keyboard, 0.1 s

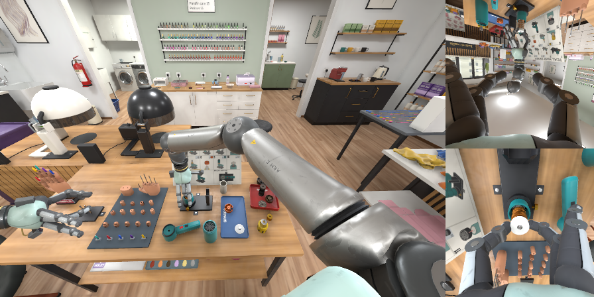R -180 609 475, 1 100 -2, 11 -2 -99, 23, tips 0 -21 143, 23 84 143, 0 20 145, -23 85 143. L -453 435 290, 78 34 52, -55 0 83, 44, tips 0 31 145, 23 -101 131, 0 -30 147, -23 -101 131. Base. Head -24 36. Camera 729, 0 59 80, 100 0 0

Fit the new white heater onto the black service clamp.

R> f6 x15
